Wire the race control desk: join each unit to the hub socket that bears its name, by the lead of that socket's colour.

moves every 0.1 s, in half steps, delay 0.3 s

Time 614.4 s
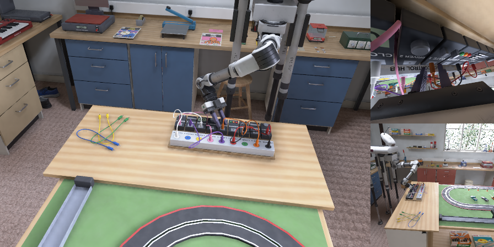C536 R552709533539567437585500552028e586616525

R446384516557502533500e626440494
R433386510567506539500e632476492
R419388501572510540500e612510490
R409392498573514541500
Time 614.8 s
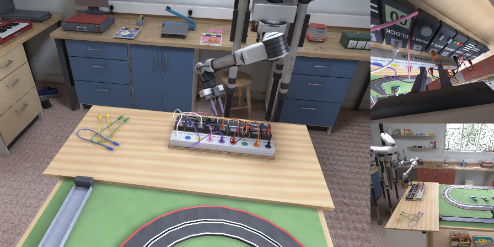C536 R544691538528584454586499551028e600604525

R395404498576516540500
R383416498580518538500
R371434500582520535500
R364450503580522534500
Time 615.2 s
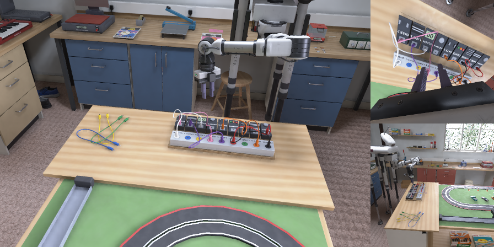C536 R527669538500600500590499543028e616610523

R371478507575520528500
R388504510564516521500
R425526510541510514500
R461534509519504507500
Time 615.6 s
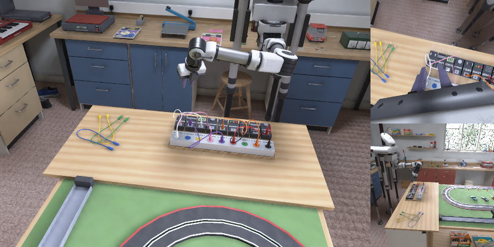C536 R501658539484583553596500530028e599627521

R488524504
hold
hold
hold
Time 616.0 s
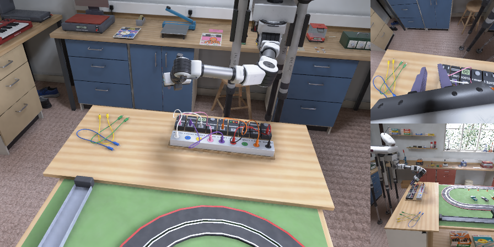C536 R491663540482571569597500525028e588637523

hold
B500499500
B500496500
B500492500
B499487500
B499482500
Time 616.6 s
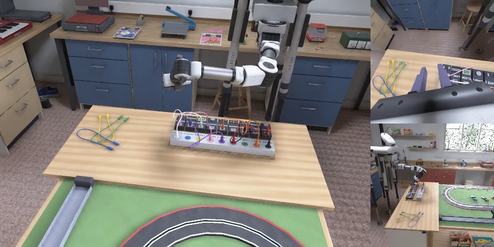C536 R491663540482571568597500525028e588637523

R499500502 B499477501
B499473501
B499470501
B499466500
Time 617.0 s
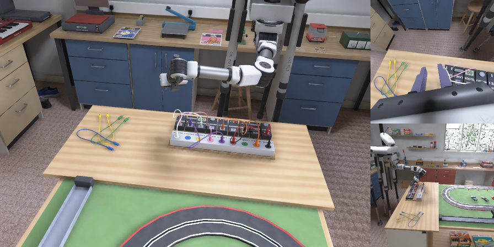C536 R485663541482571568597500525028e581637524

B499463500
B499460501
B499458501
B499456501
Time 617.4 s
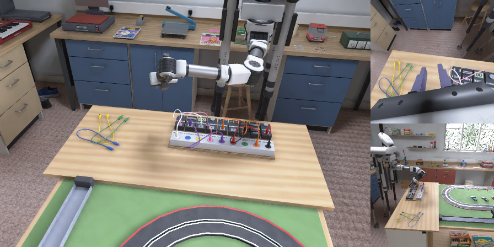C536 R473663544482571568597500525028e568637527

B499455501
B498453501
B498453501
B498452500
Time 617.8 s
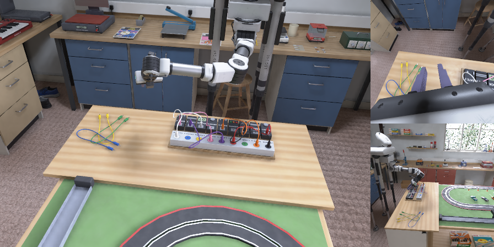C536 R457663546482571568597500526028e552637530

B499453500
B499454501
B499455501
B499457501
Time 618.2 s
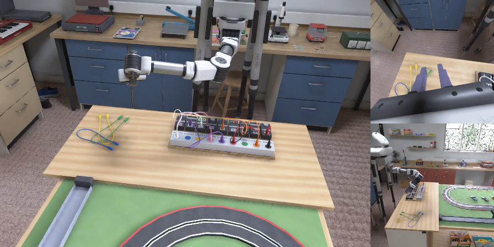C536 R438663550482571568597500526028e533637534

B499459501
B499461501
B499464500
B499468500
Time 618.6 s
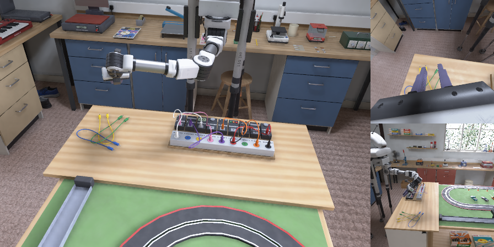C536 R421663553482571568597500526028e516637536

B499472500
B499476501
B499480501
B499484501
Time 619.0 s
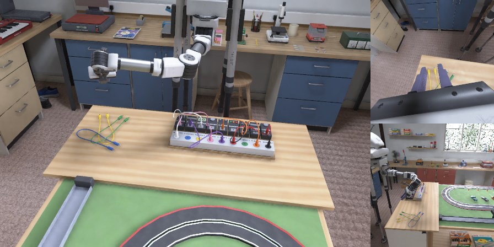C536 R407663555482571568597500526028e503637539

B500488500
B500493500
hold
hold
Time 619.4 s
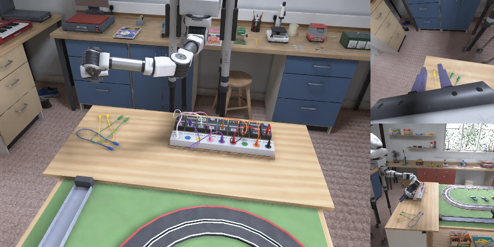C536 R400663556481571568596500526028e497637540

hold
hold
hold
R497524501
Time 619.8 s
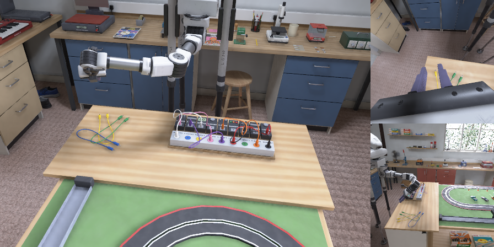C536 R399663556481571568596500526028e496637540

R495554504
R491598506
R489626507500502500500
R487642506
